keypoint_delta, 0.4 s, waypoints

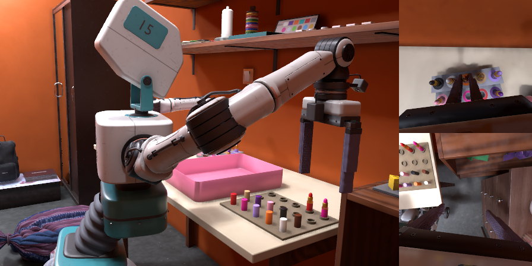R 270 216 721, 0 100 0, 30 0 -95, 128. L 133 374 1840, 37 87 34, 68 0 -74, 18. Base. Camera 463, 0 17 98, 100 -2 0

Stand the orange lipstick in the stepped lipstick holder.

R500500500 L500511500487501512511501486 B500500500
